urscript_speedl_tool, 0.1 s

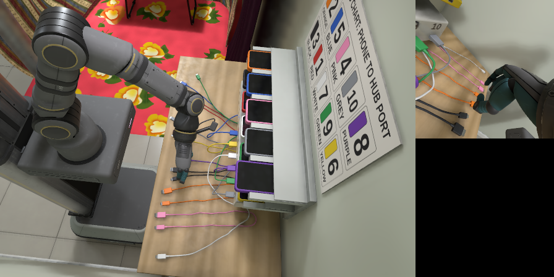R -40 731 262, -7 98 -17, -13 -18 -98, 14, tips 14 21 90, 14 58 91, 5 36 62. Base. Camera 832, 4 89 46, 100 -4 0

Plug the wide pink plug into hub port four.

speedl(in_tool([-0.089, 0.180, 0.121, 0.24, -0.65, -0.08]), a=5)
rq_move(211)
set_thumb([0.000, 0.000, 0.000])
set_index([0.000, 0.000, 0.000])
set_middle([0.000, 0.000, 0.000])
set_base([0.000, 0.000, 0.00])
